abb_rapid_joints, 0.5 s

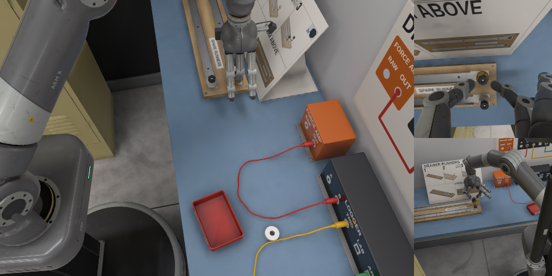R joints -50 48 -13 75 -7 68 107, 551 451 82, 1 0 -100, 1 -100 0, 33, tips 0 -29 175, 30 117 164, 0 27 178, -30 115 165. Torso joints 738. Camera 450 -239 820, -1 52 -86, 100 -6 -5
MoveAbsJ [-50.5,48.1,-12.9,74.9,-7.5,67.9,107.0], vmax, fine, tool0;
g_MoveTo 32.7;
Set_thumb [0.0,-29.2,175.3];
Set_index [30.3,116.8,163.8];
Set_middle [0.0,26.9,177.8];
Set_ring [-30.3,114.8,165.1];
Set_torso [737.8];

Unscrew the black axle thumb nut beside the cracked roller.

MoveAbsJ [-50.6,47.6,-13.1,74.5,-8.0,69.3,106.5], vmax, fine, tool0;
g_MoveTo 33.0;
Set_thumb [0.0,-29.1,176.1];
Set_index [30.3,125.7,155.7];
Set_middle [0.0,27.1,177.5];
Set_ring [-30.3,124.6,157.1];
